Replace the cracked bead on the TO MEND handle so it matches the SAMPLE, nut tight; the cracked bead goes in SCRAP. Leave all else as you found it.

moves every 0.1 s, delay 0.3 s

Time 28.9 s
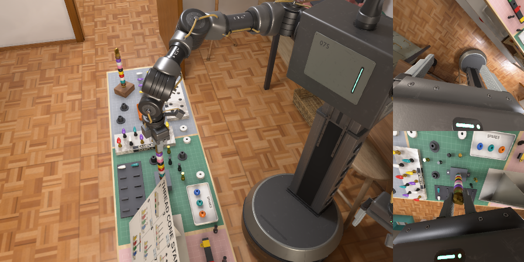C548 R466736441500600500561500420021e497650492 L606695335500600500438500578110e665611347

R499500501500437500500e501495500
R500500501500437500500
R499500500500438500500e500500501
R500500500500438501500e500500500
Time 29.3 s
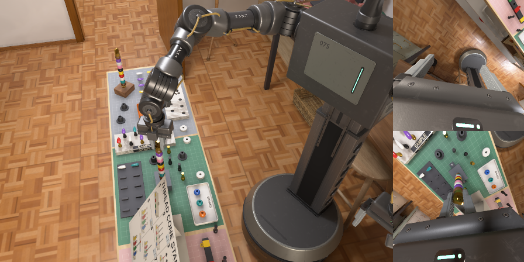C548 R466736441500600500600500491021e497646491 L606695335500600500438500578110e665611347

R500500500500437501500e500501499
R500500500500437501500e500500500
R499500500500436501500e500500500
R499500500500437501500e500500500
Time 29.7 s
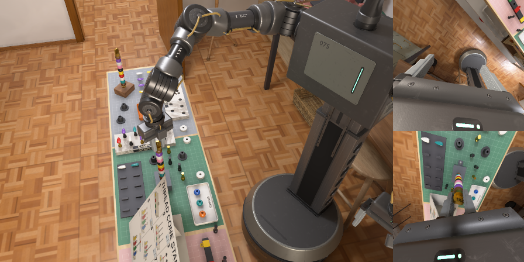C548 R466736441501600500566500575021e498646491 L606695335500600500438500578110e665611347

R499500500500437500500e500500500
R500500500500437500500e500500500
R500500500500437500500e500499501
R500500500500437500500e500500501
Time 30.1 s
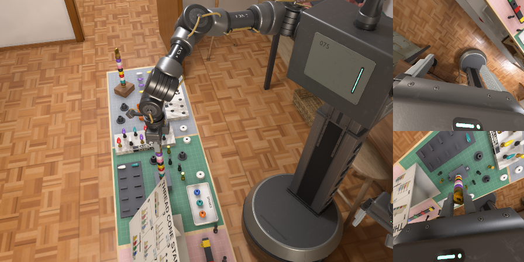C548 R466736441500600500488500599021e498646491 L606695335500600500438500578110e665611347

R500500500500437500500e500500501
R500500500500437500500e500499501
R500500500500437500500e500499501
R499500501500437500500e500499500
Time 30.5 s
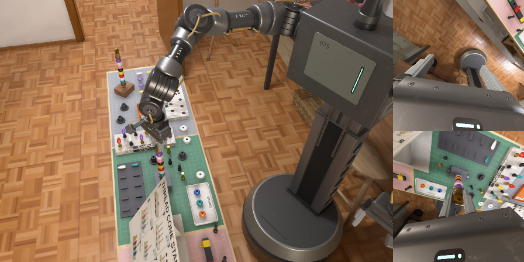C548 R466736441500600500425500566021e498646491 L606695335500600500438500578110e665611347

R499500501500437500500e500500500
R500500500500436500500e500501500
R500500500500437500500
R500500500500437500500
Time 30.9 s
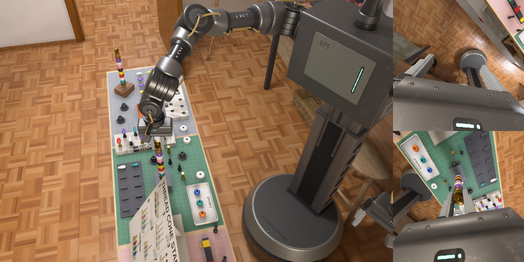C548 R466736442500600500402500478021e498645491 L606695335500600500438500578110e665611347

R500500500500441501510
R500500500500460501500
R500500500500482500500
hold
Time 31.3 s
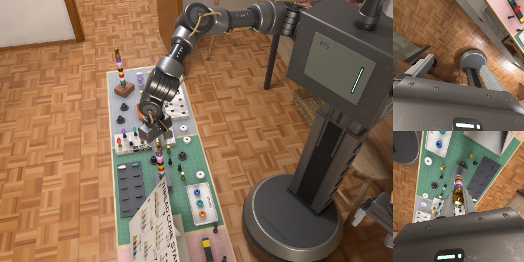C548 R466736441500600500449500414021e499643490 L606695335500600500438500578110e665611347

R500500500500504500500
R500500501500523500500
R500500501500545500500
R500500501500559500500
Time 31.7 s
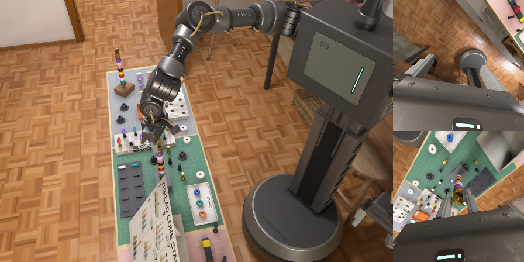C548 R466736441500600500463500407031e499642490 L606695335500600500438500578110e665611347

R499500500500562500500
R500500500500563500500
R500500500500563500500
R500500500500563500500
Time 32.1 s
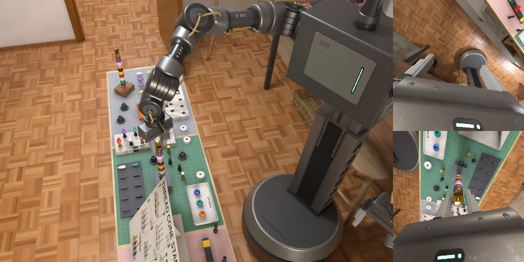C548 R466736442500600500418500442031e498645491 L606695335500600500438500578110e665611347

R500500500500563500500e499506500
R500500500500563500500e500500500
R500500500500563500500e501497498
R501500500500563500500
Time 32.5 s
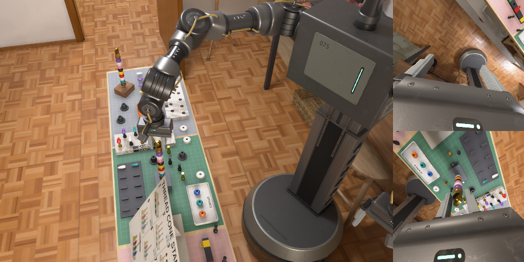C548 R466736442500600500402500522031e497650492 L606695335500600500438500578110e665611347

R501499500500563500500e500500500
R500500501500564500500e500499500
R500500500500563500500e501497498
R500500500500563500500
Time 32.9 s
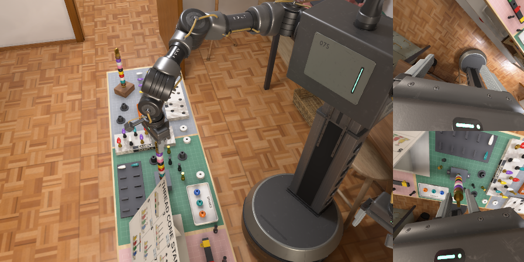C548 R466736441500600500461500592031e496650492 L606695335500600500438500578110e665611347

R500500500500562500500e500501500
R500500501500563500500e500499500
R500499500500563500500e501496499
R500499500500563500500
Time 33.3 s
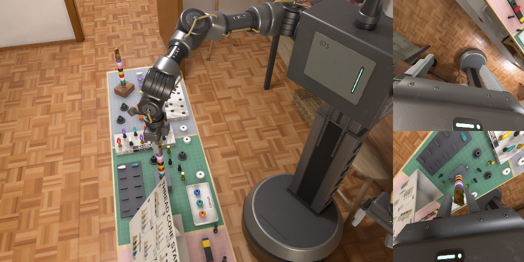C548 R466736442500600500541500591031e496651492 L606695335500600500438500578110e665611347

R500500500500563500500e500501500
R500500500500563500500e501498498
R501500500500562500500e501497498
R501500500500562500500e500500500
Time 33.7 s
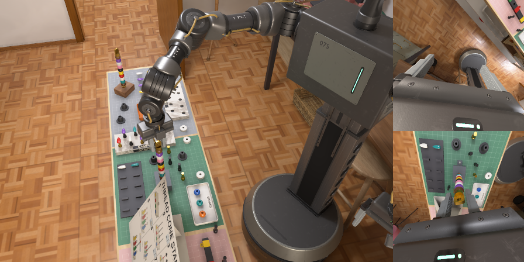C548 R466736441500600500592500539031e496650492 L606695335500600500438500578110e665611347

R500500501500563500500e500500500
R500500501500564500500e500501500
R500499500500563500500e500501500
R500500500500563500500
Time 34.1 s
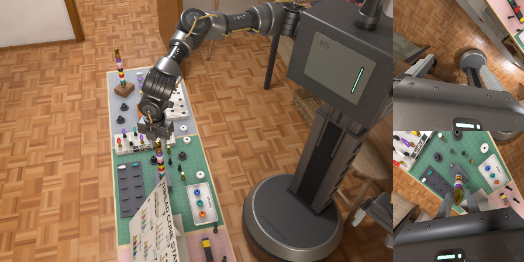C548 R466736441500600500586500450031e497650492 L606695335500600500438500578110e665611347

R500500500499559500500
R500501501500540500500
R500500501500518500500
hold
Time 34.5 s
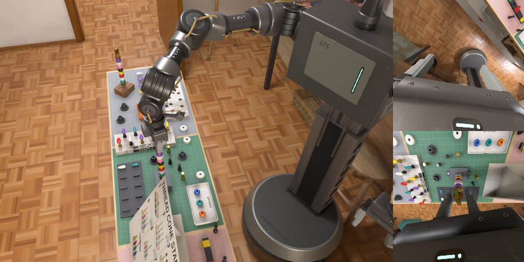C548 R466736441500600500521500402031e496652492 L606695335500600500438500578110e665611347

R501500500500500500469
hold
hold
hold
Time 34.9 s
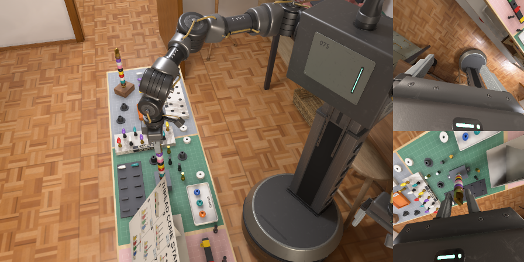C548 R466736442500600500506500400031e496653492 L606695335500600500438500578110e665611347

hold
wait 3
R500499500500478500500e501492500
R500499500500455500500
R500499500500440500500
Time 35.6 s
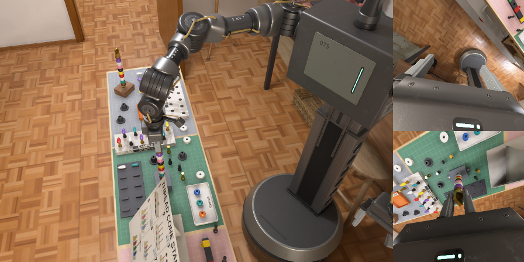C548 R466736442500600500506500400021e496653492 L606695335500600500438500578110e665611347

R500499500500439500500
R500499500500438500500e503487497
R500499500500439500500
R500499500500439500500
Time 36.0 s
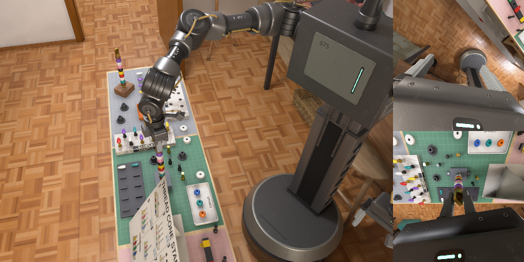C548 R466736441500600500559500419021e497649492 L606695335500600500438500578110e665611347

R500500501500439500500e501497499
R500500501500438500500e500501500
R500499501500438500500e500501499
R500499500500438500500e500500500
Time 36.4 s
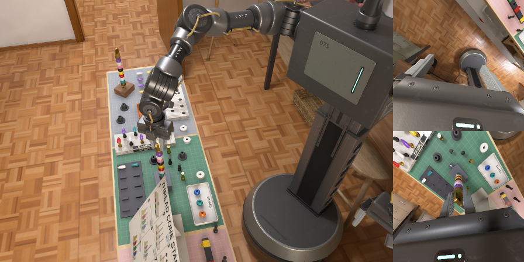C548 R466736441500600500597500477021e498646491 L606695335500600500438500578110e665611347

R500500500500439500500e500501499
R500500500500439500500e500501500
R500500500500438501500e500500500
R500500500500438501500e500499500
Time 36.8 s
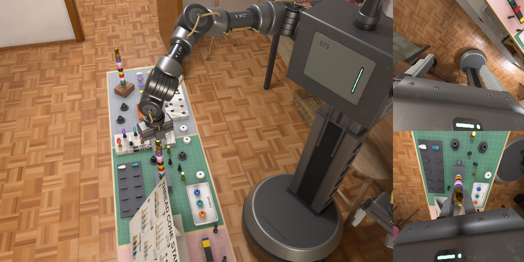C548 R466736442500600500577500564021e498646491 L605695335500600500438500578110e665611347

R500500500500438500500e500499501
R500500500500439500500e500500500
R500500500500439500500
R500500500500439500500e500500500
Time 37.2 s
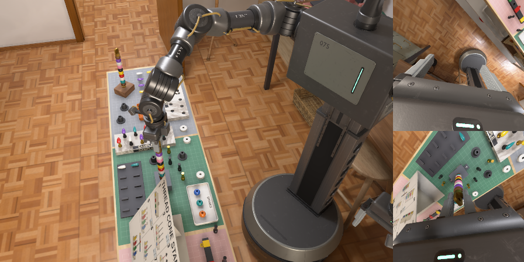C548 R466736441500600500516500599021e498646491 L606695335500600500438500578110e665611347

R500500500500438500500e499502502
R500500501500438500500
R499500501500439500500e500500500
R500500500500439500500e500501500
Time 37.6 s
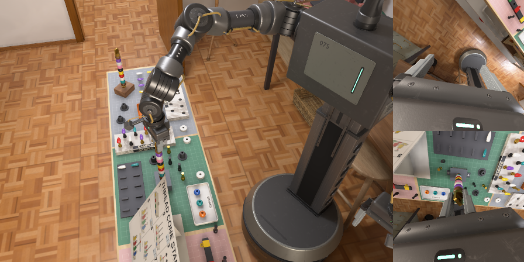C548 R466736441500600500440500580021e498645491 L606695335500600500438500578110e665611347

R500499500500442500500e500502499
R500498500500461500500
R500496500500483500500e499500503
R500493500
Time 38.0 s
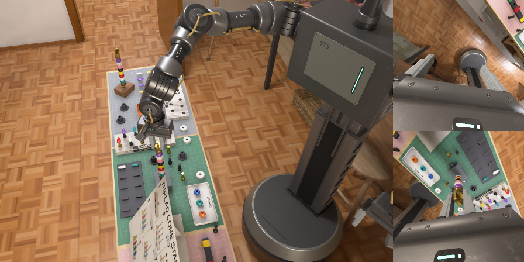C548 R466736441500600500400500501021e498645491 L606695335500600500438500578110e665611347

R500492500
R500495501500500500500
hold
hold
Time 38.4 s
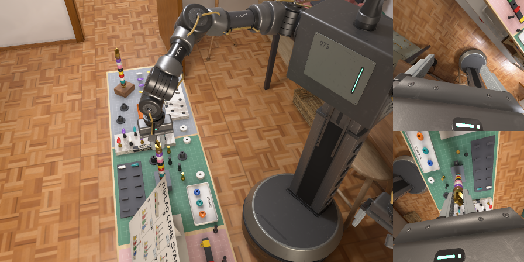C548 R466734441500600500403500477021e498645491 L606695335500600500438500578110e665611347

hold
R503494505500501500500
R507491510500502500500
R513496519500506500500
R519508526500511500500
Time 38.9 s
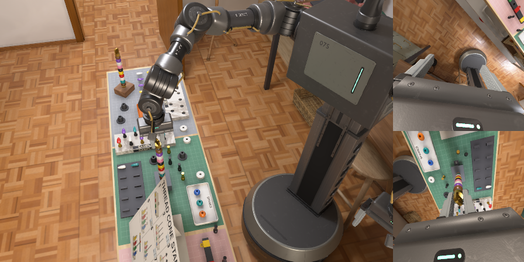C548 R466734442500600500403500477021e497644492 L606695335500600500438500578110e665611347

R523522533500516500500
R525531537500518500500
R527538539500520499500
R527538537500520499500
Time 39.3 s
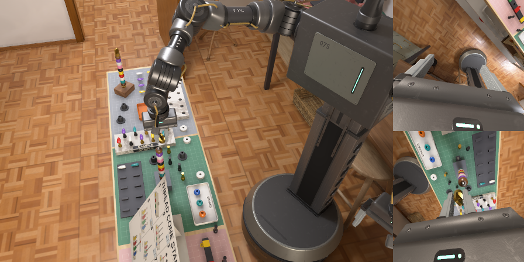C548 R470733448500600500401500484021e495643501 L606695335500600500438500578110e665611347

R527539537500520499500
R527539537500520500500
R526541536500520500500
R524544534500521500500
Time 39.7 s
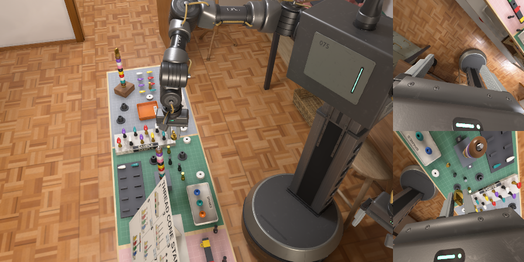C548 R482748464500600500401500513021e489654520 L605695335500600500438500578110e665611347

R520548529500521500500e500530518
R516552522500520500500
R511553514500519500500
R506551508500518500500
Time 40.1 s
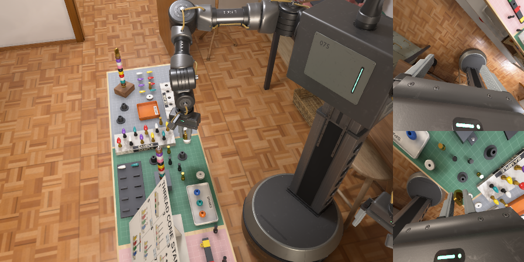C548 R490762476500600500407500536021e488662528 L606695335500600500438500578110e665611347

R502542503499514500500
R501531501499509500500
R500520500
R500512500
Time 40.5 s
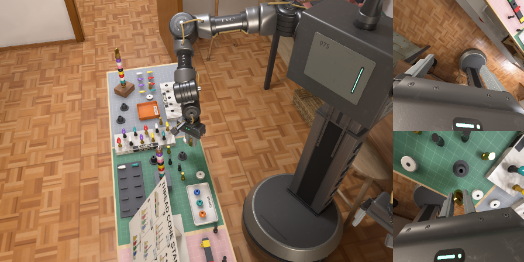C548 R495782482500600500419500559021e489675530 L606695335500600500438500578110e665611347

R500506500500500500500
R500503500500500500516
hold
hold
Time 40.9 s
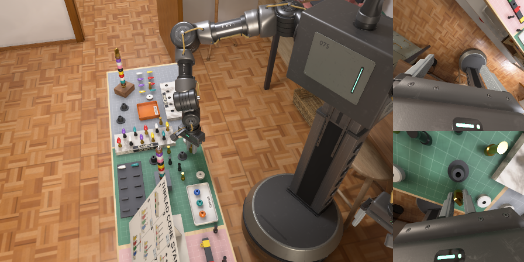C548 R495792482500600500424500565021e491682529 L606695335500600500438500578110e665611347

hold
hold
hold
R500490500
